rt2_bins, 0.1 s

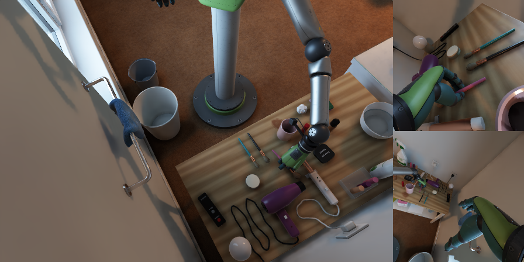R 462 0 641, 0 0 -100, 78 62 0, 96, tips 15 -12 123, 21 106 124, 4 106 125, -13 107 122, -28 104 102. L 603 522 15, 0 0 -100, -90 44 0, 5, tips 15 -35 124, 24 -55 126, 6 -56 125, -10 -42 57, -22 -41 51. Camera 988 387 1112, -31 -24 -92, -41 90 -10

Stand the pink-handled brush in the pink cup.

0 128 128 128 128 128 128 0 128 128 128 128 128 128 128 128 128 128 128 128 128 128 128 126 124 128 128 128 128 255 128 128 128 128 128 128 128 128 128 128 128 128 128 128 128
